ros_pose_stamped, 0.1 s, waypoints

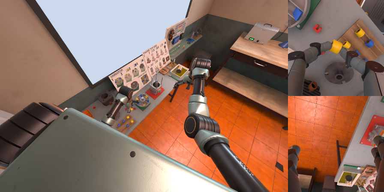R 637 -63 291, 9 2 -100, 2 100 2, 126, tips 0 -75 146, 12 74 147, -12 74 147. L 397 283 129, 0 0 -100, -94 -35 0, 26, tips 0 15 146, 12 -15 146, -12 -41 147. Base. Camera 119 31 854, 51 23 -83, 41 -91 0
right_pose: {position: {x: 0.6374, y: -0.0627, z: 0.2913}, orientation: {x: 0.012, y: 0.999, z: 0.011, w: 0.047}}
right_gripper: {position: 0.1261}
right_thumb: {thumb_x: 0.0000, thumb_y: -0.0749, thumb_z: 0.1456}
right_index: {index_x: 0.0115, index_y: 0.0736, index_z: 0.1467}
right_middle: {middle_x: -0.0115, middle_y: 0.0736, middle_z: 0.1467}
left_pose: {position: {x: 0.3971, y: 0.2832, z: 0.1288}, orientation: {x: -0.821, y: 0.570, z: 0.001, w: 0.001}}
left_gripper: {position: 0.0258}
left_thumb: {thumb_x: 0.0000, thumb_y: 0.0148, thumb_z: 0.1458}
left_index: {index_x: 0.0115, index_y: -0.0152, index_z: 0.1462}
left_middle: {middle_x: -0.0115, middle_y: -0.0409, middle_z: 0.1466}
base: {forward: 0.0000, left: 0.0000, turn_left: 0.000}

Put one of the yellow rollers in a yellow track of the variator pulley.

right_pose: {position: {x: 0.6369, y: -0.0620, z: 0.2915}, orientation: {x: 0.012, y: 0.999, z: 0.011, w: 0.047}}
left_pose: {position: {x: 0.4779, y: 0.2813, z: 0.1499}, orientation: {x: -0.860, y: 0.510, z: 0.000, w: 0.003}}
left_gripper: {position: 0.0111}
left_thumb: {thumb_x: 0.0000, thumb_y: 0.0132, thumb_z: 0.1455}
left_index: {index_x: 0.0115, index_y: -0.0116, index_z: 0.1449}
left_middle: {middle_x: -0.0115, middle_y: -0.0410, middle_z: 0.1473}
base: {forward: -0.0003, left: -0.0002, turn_left: 0.000}
